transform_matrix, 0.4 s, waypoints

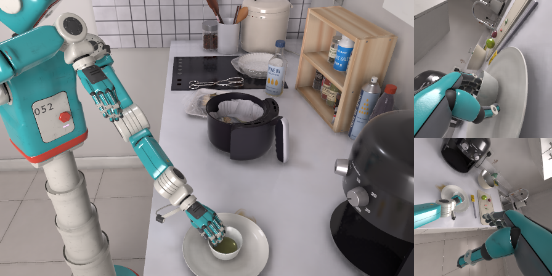R 299 31 321, 0 0 -100, 100 0 0, 63, tips 10 -8 81, 14 69 82, 3 70 83, -8 70 80, -19 69 68. L 525 100 28, 46 11 -88, -89 13 -44, 31, tips 10 -11 82, 14 -52 83, 2 -51 83, -9 -51 80, -18 -53 72. Camera 866 -283 696, -55 59 -59, 74 68 0
right matrix: 0.000 1.000 -0.003 0.299 1.000 0.000 -0.002 0.031 -0.002 -0.003 -1.000 0.321; gripper: 0.063; thumb: 0.010 -0.008 0.081; index: 0.014 0.069 0.082; middle: 0.003 0.070 0.083; ring: -0.008 0.070 0.080; little: -0.019 0.069 0.068
left matrix: -0.062 -0.888 0.456 0.525 -0.985 0.128 0.115 0.100 -0.160 -0.442 -0.882 0.028; gripper: 0.031; thumb: 0.010 -0.011 0.082; index: 0.014 -0.052 0.083; middle: 0.002 -0.051 0.083; ring: -0.009 -0.051 0.080; little: -0.018 -0.053 0.072

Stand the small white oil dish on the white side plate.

right matrix: 0.000 1.000 -0.002 0.299 1.000 0.000 -0.002 0.031 -0.002 -0.002 -1.000 0.321
left matrix: -0.062 -0.888 0.456 0.523 -0.985 0.128 0.115 0.099 -0.160 -0.442 -0.882 0.032; thumb: 0.011 -0.011 0.082; index: 0.015 -0.051 0.083; ring: -0.009 -0.052 0.080
